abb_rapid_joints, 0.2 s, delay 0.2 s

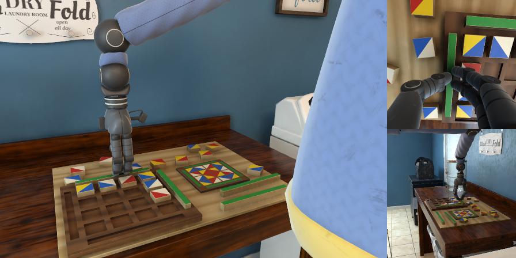R joints 92 18 -116 90 -64 2 -3, 785 -21 960, -1 2 -100, -97 26 1, 0, tips 0 -11 176, 15 9 177, -15 9 177. Torso joints 896. Base. Camera 76 325 1310, 72 -63 -29, -66 -75 1
MoveAbsJ [91.8,17.9,-115.8,89.6,-64.0,2.1,-3.3], vmax, fine, tool0;
g_MoveTo 0.0;
Set_thumb [0.0,-10.6,175.9];
Set_index [15.2,9.5,177.4];
Set_middle [-15.2,9.2,177.4];
Set_torso [895.7];
Set_base [0.0,0.0,0.0];

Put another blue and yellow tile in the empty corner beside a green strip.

MoveAbsJ [92.8,19.2,-115.4,90.6,-64.6,2.6,-3.7], vmax, fine, tool0;
g_MoveTo 25.0;
Set_thumb [0.0,-25.2,176.3];
Set_index [15.2,23.5,178.0];
Set_middle [-15.2,23.6,177.9];
Set_base [0.0,0.1,0.0];
